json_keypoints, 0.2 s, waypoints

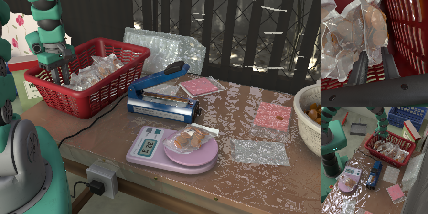R 174 481 79, 0 0 -100, -83 -56 0, 24. Camera 178 -503 584, 27 79 -54, 94 -33 -1
{"arm": {"points": [174.3, 481.0, 199.2, 192.7, 493.1, 79.1, 155.9, 468.2, 79.2]}}

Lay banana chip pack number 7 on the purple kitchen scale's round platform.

{"arm": {"points": [186.8, 486.5, 199.2, 205.4, 499.0, 79.2, 168.4, 474.6, 79.1]}}
